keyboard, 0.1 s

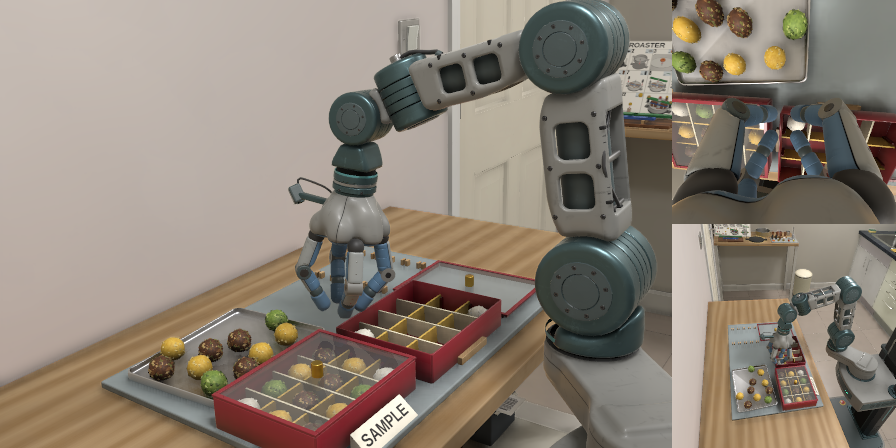R -12 424 976, -15 99 -2, 97 15 18, 32, tips 0 -25 157, 25 0 157, 0 26 157, -25 0 157. Base. Camera 520, -1 30 95, 100 5 0

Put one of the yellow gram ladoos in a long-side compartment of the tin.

> a24 i1 q2 middle 0 0 1
